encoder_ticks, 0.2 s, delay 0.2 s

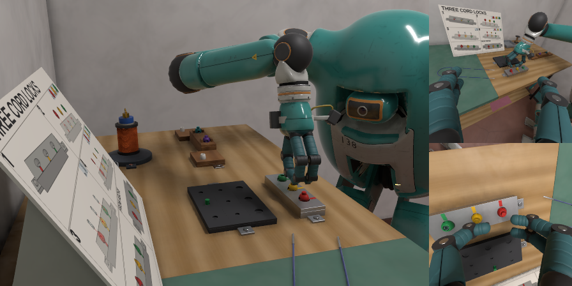R joints 103 47 -59 113 79 -91 41, 477 -12 48, 16 17 -97, 67 70 24, 30, tips 0 -24 130, 12 23 131, -12 23 131. L joints 42 52 38 117 -69 90 -112, 452 270 216, 36 -87 -33, -91 -41 8, 126, tips 0 75 145, 12 -74 147, -12 -74 147. Torso joints 354. Base. Camera 1120 312 338, -75 -60 -29, -62 78 -2
3224,2581,1379,3335,2942,1010,2509,30,0,-24,130,12,23,131,-12,23,131,2528,2640,2484,3380,1263,3067,776,126,0,75,145,12,-74,147,-12,-74,147,354,0,0,2048

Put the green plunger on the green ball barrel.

3227,2618,1394,3236,2992,975,2478,20,0,-20,130,12,16,131,-12,16,131,2528,2640,2484,3380,1263,3067,776,126,0,75,145,12,-74,147,-12,-74,147,354,0,0,2048
